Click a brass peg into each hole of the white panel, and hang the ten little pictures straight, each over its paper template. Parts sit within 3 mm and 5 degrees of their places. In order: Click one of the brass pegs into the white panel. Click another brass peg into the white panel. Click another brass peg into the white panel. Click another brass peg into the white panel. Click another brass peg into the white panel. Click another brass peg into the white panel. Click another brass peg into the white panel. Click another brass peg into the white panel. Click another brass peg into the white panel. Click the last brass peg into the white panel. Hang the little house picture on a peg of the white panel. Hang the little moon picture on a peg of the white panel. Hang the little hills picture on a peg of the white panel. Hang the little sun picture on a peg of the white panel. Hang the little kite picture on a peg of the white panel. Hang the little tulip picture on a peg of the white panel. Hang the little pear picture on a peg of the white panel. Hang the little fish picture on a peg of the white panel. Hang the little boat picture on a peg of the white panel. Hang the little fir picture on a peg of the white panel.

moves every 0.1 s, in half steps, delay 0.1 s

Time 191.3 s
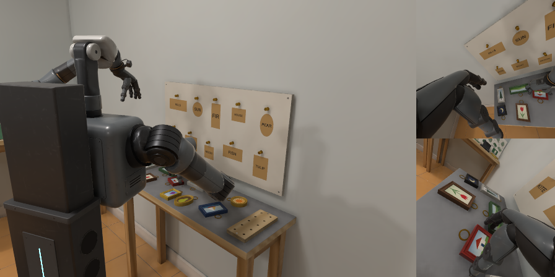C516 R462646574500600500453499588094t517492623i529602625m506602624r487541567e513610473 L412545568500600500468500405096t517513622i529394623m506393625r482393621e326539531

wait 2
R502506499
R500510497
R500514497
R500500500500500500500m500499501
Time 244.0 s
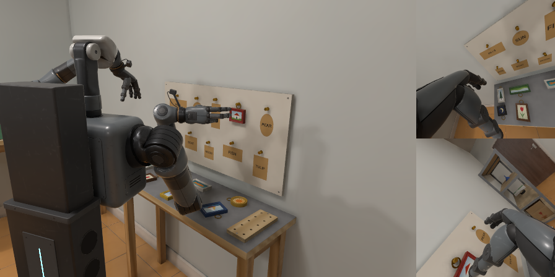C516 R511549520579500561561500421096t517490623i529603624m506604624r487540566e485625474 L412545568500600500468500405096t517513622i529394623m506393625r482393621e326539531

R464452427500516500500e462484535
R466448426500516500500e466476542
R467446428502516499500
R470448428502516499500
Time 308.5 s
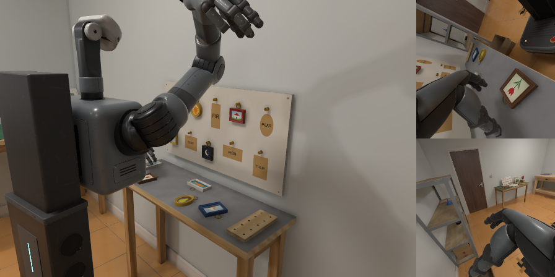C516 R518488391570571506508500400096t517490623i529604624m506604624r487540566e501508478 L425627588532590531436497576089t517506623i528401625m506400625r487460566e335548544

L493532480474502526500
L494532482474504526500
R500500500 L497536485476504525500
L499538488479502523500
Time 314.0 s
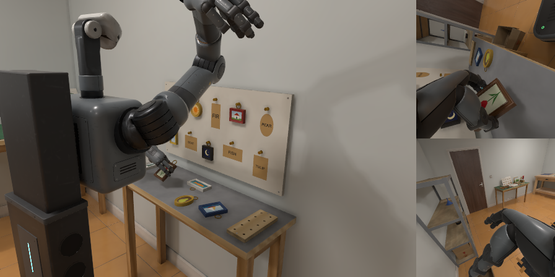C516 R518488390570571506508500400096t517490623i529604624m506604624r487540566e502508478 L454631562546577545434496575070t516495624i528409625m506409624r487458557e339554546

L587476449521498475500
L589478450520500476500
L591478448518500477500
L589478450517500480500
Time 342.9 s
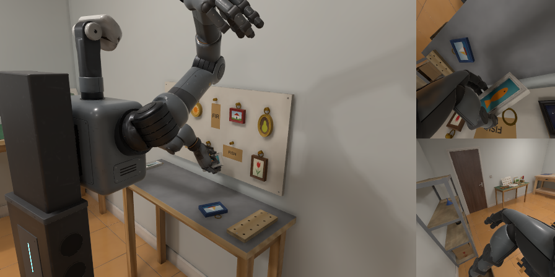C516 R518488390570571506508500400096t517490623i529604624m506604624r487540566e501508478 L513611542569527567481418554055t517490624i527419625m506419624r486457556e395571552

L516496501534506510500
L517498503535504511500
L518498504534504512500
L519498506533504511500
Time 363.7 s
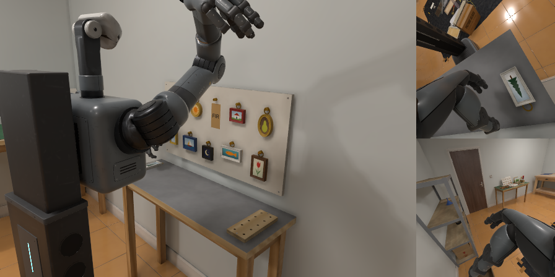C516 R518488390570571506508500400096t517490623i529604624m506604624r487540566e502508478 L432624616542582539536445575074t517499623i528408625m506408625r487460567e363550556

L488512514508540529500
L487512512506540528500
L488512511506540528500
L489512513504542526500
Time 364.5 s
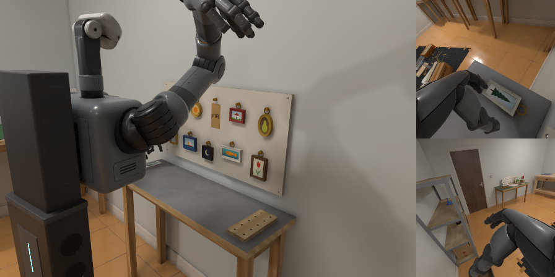C516 R518488390570571506508500400096t517490623i529604624m506604624r487540566e502508478 L427630621526593524590467529074t517499623i528408625m506408625r487460567e379549558

L491514511499544523500
L491514511500546520500
L493514510499546518500
L493514510497544520500
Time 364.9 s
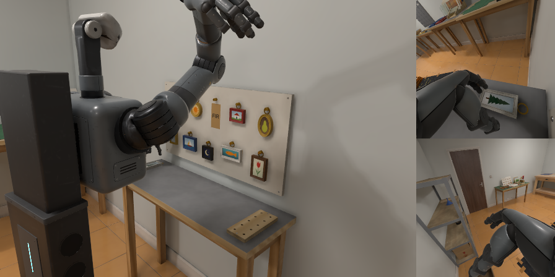C516 R519488390570571506508500400096t517490623i529604624m506604624r487540566e502508478 L425633623519597517598481500074t517499623i528408625m506408625r487460567e382549558

L493516508496546518500
L494516509495546516500
L494516509493546515500
L495516506493546515500
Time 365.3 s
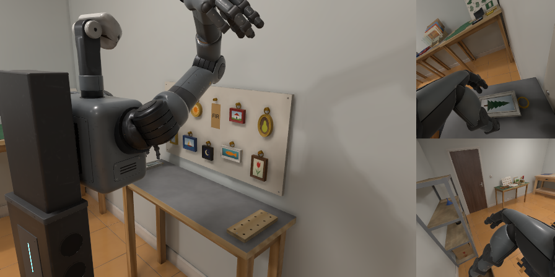C516 R519488390570571506508500400096t517490623i529604624m506604624r487540566e502508478 L423637626509599508592495462074t517499623i528408625m506408625r487460567e383550558

L495520506494544512500
L498522507494536509500
L496524505495526506500
L497518502496514505500
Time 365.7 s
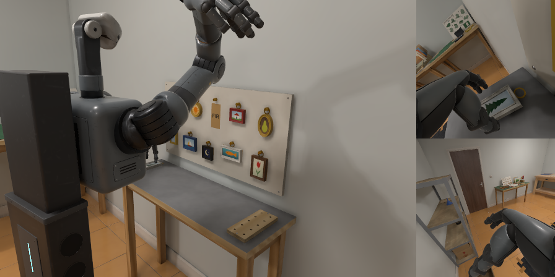C516 R518488390570571506508500400096t517490623i529604624m506604624r487540566e502508478 L422642627502600501577499436074t517499623i528408625m506408625r487460567e382550558

L498508501498506501500
hold
hold
hold
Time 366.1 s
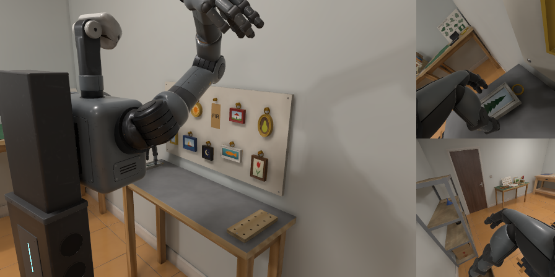C516 R518488390570571506508500400096t517490623i529604624m506604624r487540566e502508478 L421644627501600500574499433074t517499623i528408625m506408625r487460567e382551558

L503502500
L504506502501500502500
L506510501
L504510499
L502510499
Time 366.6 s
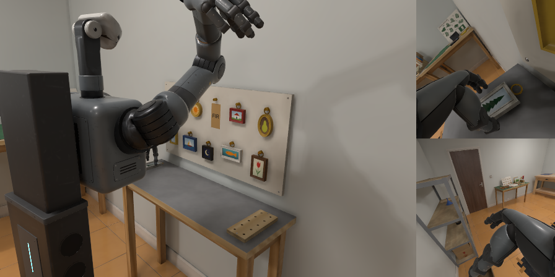C516 R518488390570571506508500400096t517490623i529604624m506604624r487540566e502508478 L422645627500600500574500433074t517499623i528408625m506408625r487460567e383552557

L500510500
L500512500
L500512500
L500512500
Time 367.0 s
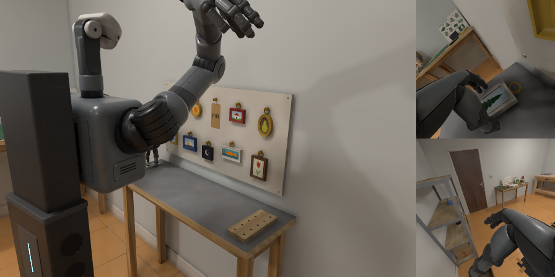C516 R518488390570571506508500400096t517490623i529604624m506604624r487540566e502508478 L422647627500600500574500433074t517499623i528408625m506408625r487460567e384554557

L500508500
hold
hold
Lt500496500i500504500m500503500
Lt500494500i499506500m500505500
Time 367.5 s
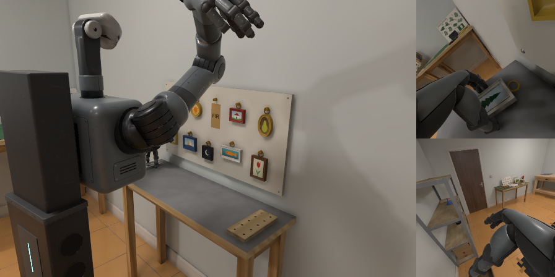C516 R518488390570571506508500400096t517490623i529604624m506604624r487540566e502508478 L422649627500600500574500433074t517498623i528408625m506408625r487460567e385555557

Lt500494500m500505500
Lt500494500i499506500m500505500
Lt500495500i499506500m500505500
Lt500495500m500505500
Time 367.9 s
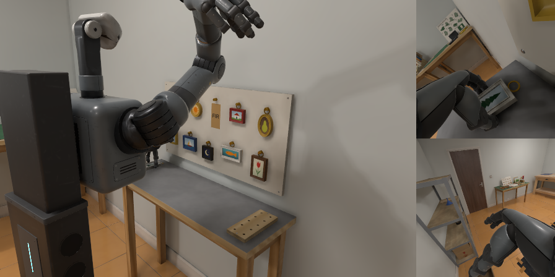C516 R518488390570571506508500400096t517490623i529604624m506604624r487540566e502508478 L422649627500600500574500433060t517491623i527415625m506414625r487460567e385555557

Lt500501500i500501500m500505500
Lt500496500i500502500m500502500
Lt500486499i500506500m500505499r500500498
Lt501477497i499511499m500508498r500500497
L500496500t502475497i499512499m500511498
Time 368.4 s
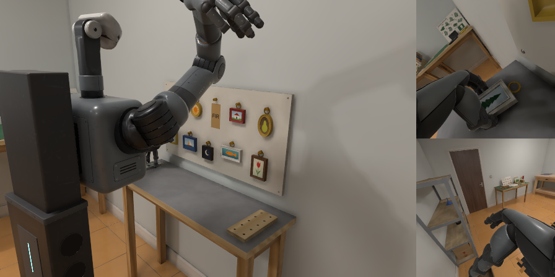C516 R518488390570571506508500400096t517490623i529604624m506604624r487540566e502508478 L422649627500600500574500433056t517489623i527418625m506417625r487460565e385555557

L500482500t502475496i499514498m500513497r500500497
L499464498r500500497
L499450491503500498500r500500497
L498444484505500494500i499513499r500500497
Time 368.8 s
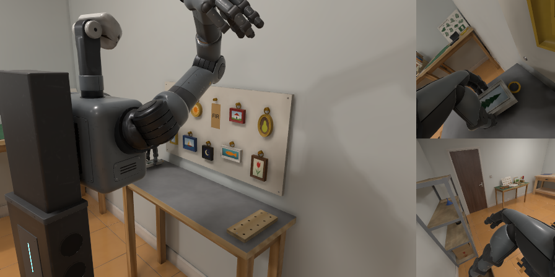C516 R519488390570571506508500400096t517490623i529604624m506604624r487540566e502508478 L422644627500600501574500433054t516489623i527418624m506418624r487460562e383552557

L504440472514500485500
L514440458522500479500t503475496r500499497
L523440451524500475500
L533440446526500474500
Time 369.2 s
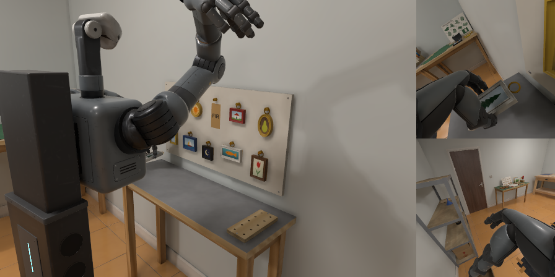C516 R518488390570571506508500400096t517490623i529604624m506604624r487540566e502508478 L423632622510599511574500433054t516489623i527418625m506418624r487459559e372541557

L542440445526502474500r500499499
L549440442524502475500
L554440438524500475500
L558438438524500475500
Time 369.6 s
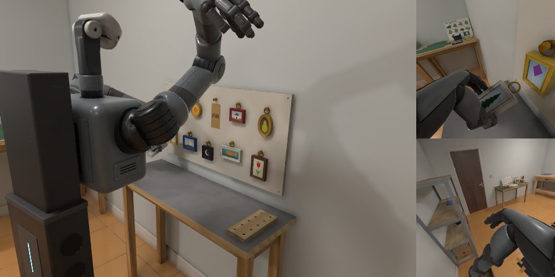C516 R518488390570571506508500400096t517490623i529604624m506604624r487540566e502508478 L434617609532589532573499432055t517489623i527418625m506418624r487458557e363532555

L562440440524500475500
L564442441524500475500
L565442443524500478500e534484502
L568442443524502478500e547484503
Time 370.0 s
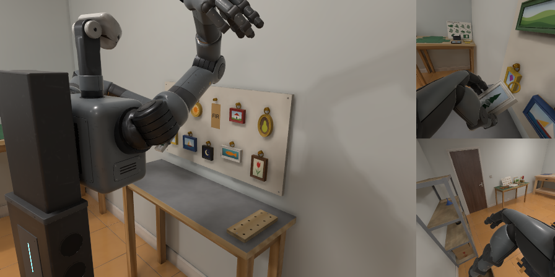C516 R518488390570571506508500400096t517490623i529604624m506604624r487540566e502508478 L448603596547574547572497431055t517489623i527418625m506418624r487458557e365528554

L570444444525502477500
L572446445524500475500
L572448450524500475500
L573450451527500476500
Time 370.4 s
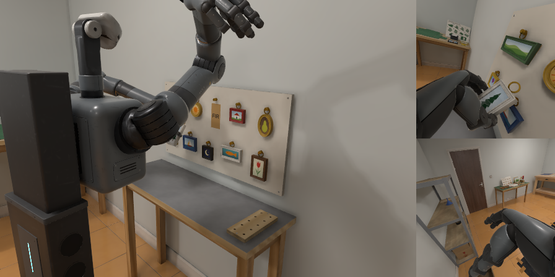C516 R518488390570571506508500400096t517490623i529604624m506604624r487540566e502508478 L463590584560555559572497430055t517489623i527418625m506418624r487458557e376526555

L573452454527500476500e585492490
L572456460526500474500e592470477
L568460468526500474500e597466467
L563464474527500476500e591470461
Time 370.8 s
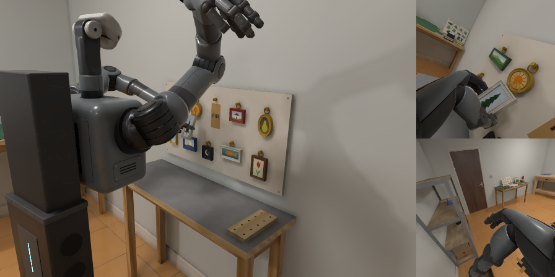C516 R518488390570571506508500400096t517490623i529604624m506604624r487540566e502508478 L480579575568530567571497430055t517489623i527418625m506418624r487458557e394523553

L559472482527502476500e584478459
L553478491525502477500e577484456
L544484503519500481500e561488461
L535488511512500489500e543494471
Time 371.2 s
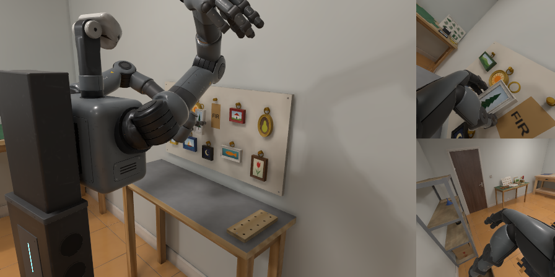C516 R519488390570571506508500400096t517490623i529604624m506604624r487540566e502508478 L492572571571504570570498429055t517489623i527418625m506418624r487458557e413518544

L520494507e523498484
L505500504502500499500
L498500501
hold
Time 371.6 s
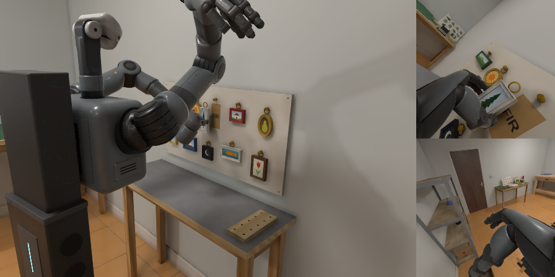C516 R519488390570571506508500400096t517490623i529604624m506604624r487540566e502508478 L496571573571498570570498429055t517489623i527418625m506418624r487458557e419517539

L500498497
L510490493e511488487
L519480486e520476473
L529472479e526474464
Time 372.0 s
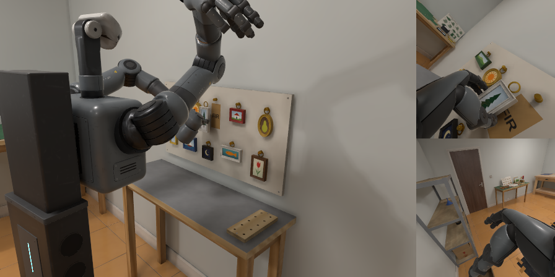C516 R518488391570571506508500400096t517490623i529604624m506604624r487540566e502508478 L497570572571498570570498429055t517489623i527418625m506418624r487458557e419516538

L533468478500498500500e527476463
L531472488e520486473
L527484500
L521494509
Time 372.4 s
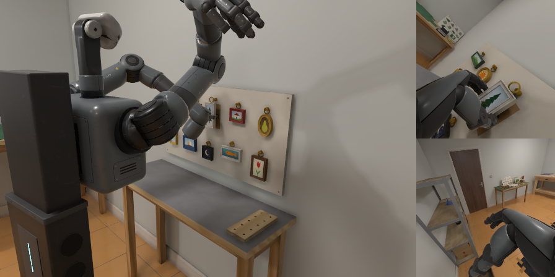C516 R519488390570571506508500400096t517490623i529604624m506604624r487540566e502508478 L504564568571498571571499429055t517489623i527418625m506418624r487458557e425512531

L516500515
L511506512
L508508507
L509506509
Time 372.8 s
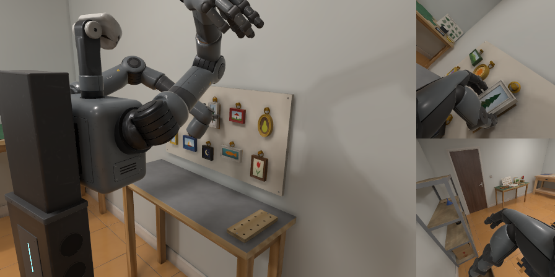C516 R519488390570571506508500400096t517490623i529604624m506604624r487540566e502508478 L507564571571498571571498429055t517489623i527418625m506418624r487458557e426513531

L510506510t502481498i499510499m500509499r500499500
L506504508t501493500i500503500m500503500r500499500
Lt500501500i500499500m500499500r500501500
Lt500501500i500499500m500499500r500501500
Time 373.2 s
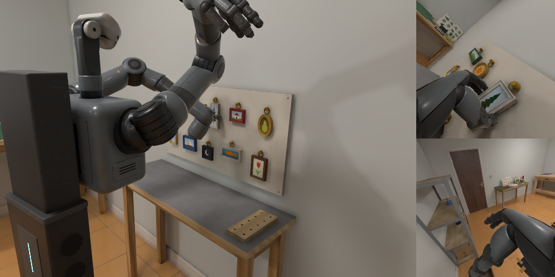C516 R518488390570571506508500400096t517490623i529604624m506604624r487540566e502508478 L508565572571498571570498429056t517490624i527417625m506417625r486457557e427515531

Lt500501500i500498500m500498500
L501502502t500502500i500498500m500498500
Lt500506500i501495500m500494500r500500502
Lt500512500i501490500m500487500r500501505
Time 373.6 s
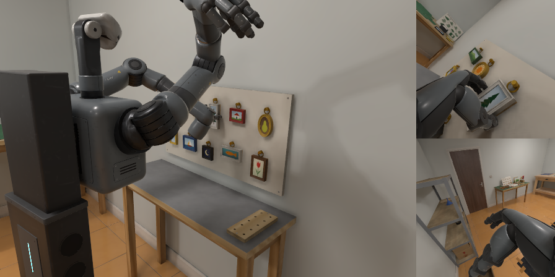C516 R518488390570571506508500400096t517490623i529604624m506604624r487540566e502508478 L509565572571498571571498429060t517492623i527415625m506415624r487458557e427515531

Lt500512500i501492500m500486500r500502506
Lm500488500r500501506
Lt500500499m500492500r500500505
Lt500497500
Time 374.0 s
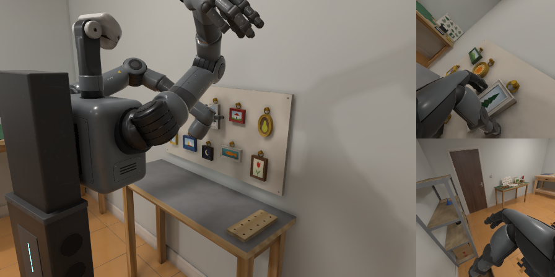C516 R519488390570571506508500400096t517490623i529604624m506604624r487540566e502508478 L509565572571498571571498429084t517504623i528406625m506401624r487460564e427515531

Lm500498500
Lm500501500
Lm500502500
L499500498m500503500
L490500490m500505500
L478500476498500501500t500498500i500501500m500500501
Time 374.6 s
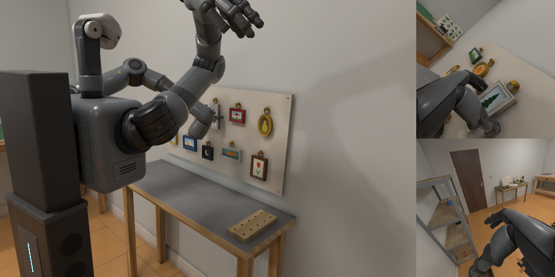C516 R518488390570571506508500400096t517490623i529604624m506604624r487540566e502508478 L509565573571498571571498429082t517501623i528406625m506400624r487459566e427515531

L466498468495500506500t500501500i500497500m500497500
L461496459488500511500t500508499i501493500m500493500
L451496449483500517500t500512499i501492500m500492500
L443494442480500520500t500510499i501491499
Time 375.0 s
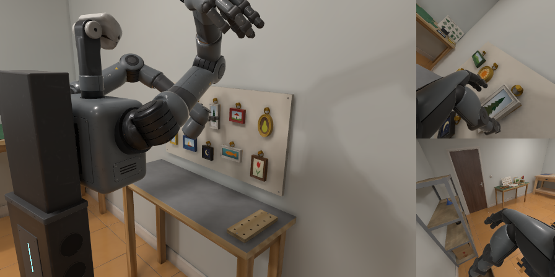C516 R519488390570571506508500400096t517490623i529604624m506604624r487540566e502508478 L503566567571503570570499429082t517501623i528404625m506401625r487459566e424510531

L441494439478500521500
L442496441476500522500
L449496451476500522500m500499500
L459496461480500520500
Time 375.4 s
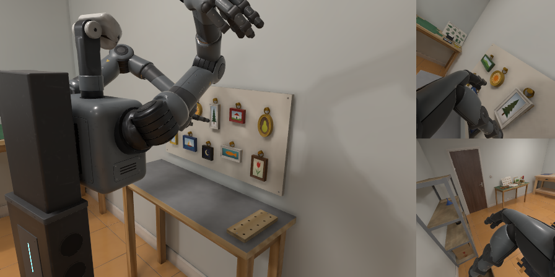C516 R519488390570571506508500400096t517490623i529604624m506604624r487540566e502508478 L491565555569524568570498429096t517512622i529395624m506394625r487459566e414502532

L474496472485500516500
L487498485489500513500
L495500494
hold
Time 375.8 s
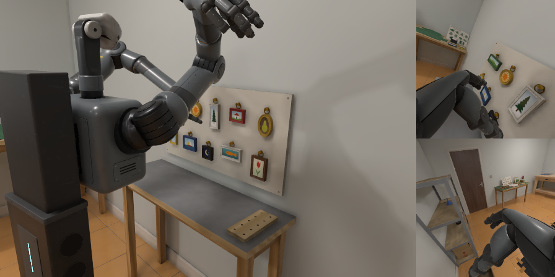C516 R518488390570571506508500400096t517490623i529604624m506604624r487540566e502508478 L482565546564543563571499429096t517513622i529395624m506393625r487459566e409498533

L500500500
hold
hold
hold
